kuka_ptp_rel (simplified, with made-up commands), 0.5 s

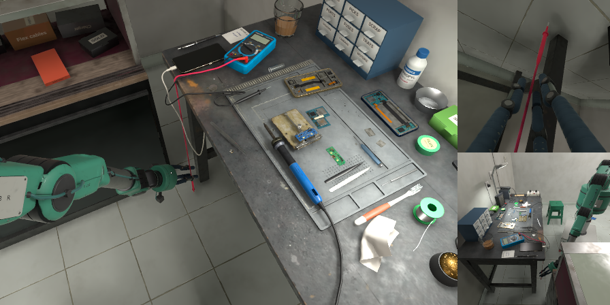R joints 13 106 32 15 -118 32 88, 849 -326 226, 49 -59 -64, 2 74 -67, 31. Torso joints 111. Camera 107 -440 1395, 58 -3 -81, -5 -100 0

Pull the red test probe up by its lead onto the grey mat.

PTP_REL {A1 0.07, A2 -0.06, A3 0.25, A4 -0.20, A5 -0.31, A6 -0.06, A7 0.39}
GRIP(2.5)
